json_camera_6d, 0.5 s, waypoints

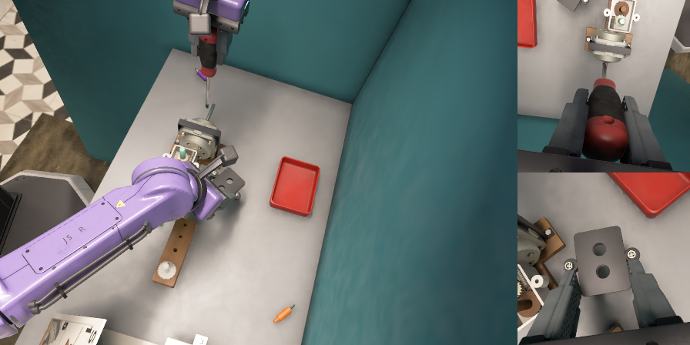R -79 33 758, 27 4 96, 72 66 -22, 48. L -77 -195 634, -14 44 89, -94 -33 2, 32. Camera 788, 13 -45 -88
{"right": {"position": [-0.079, 0.033, 0.758], "rotation": [0.644, -0.750, -0.149, 0.717, 0.660, -0.224], "gripper": 0.048}, "left": {"position": [-0.077, -0.195, 0.634], "rotation": [-0.303, 0.835, -0.460, -0.943, -0.333, 0.018], "gripper": 0.032}}

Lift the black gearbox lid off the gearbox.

{"right": {"position": [-0.087, 0.067, 0.822], "rotation": [0.650, -0.745, -0.151, 0.710, 0.666, -0.229], "gripper": 0.038}, "left": {"position": [-0.077, -0.195, 0.634], "rotation": [-0.303, 0.834, -0.460, -0.943, -0.333, 0.017], "gripper": 0.001}}
